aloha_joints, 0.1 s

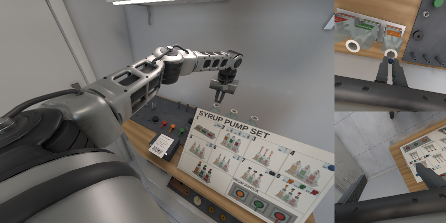R joints -18 131 40 103 -49 94 -144, 371 -284 432, 0 0 -100, 0 100 0, 110. L joints 96 18 -106 41 100 -78 32, 644 213 218, 15 3 -99, -17 99 0, 10. Torso joints 485. Base. Head 44 40. Camera 101 60 548, 55 54 -64, 70 -71 0
[1.678, 0.312, -1.856, 0.716, 1.745, -1.353, 0.562, 0.09, -0.318, 2.289, 0.691, 1.801, -0.851, 1.637, -2.520, 1.00, 0.485, 0.000, 0.000, 0.000, 0.776, 0.690]

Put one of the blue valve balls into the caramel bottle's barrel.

[1.669, 0.312, -1.855, 0.716, 1.741, -1.344, 0.564, 0.07, -0.318, 2.289, 0.691, 1.800, -0.851, 1.637, -2.520, 1.00, 0.485, 0.000, 0.000, 0.000, 0.773, 0.690]
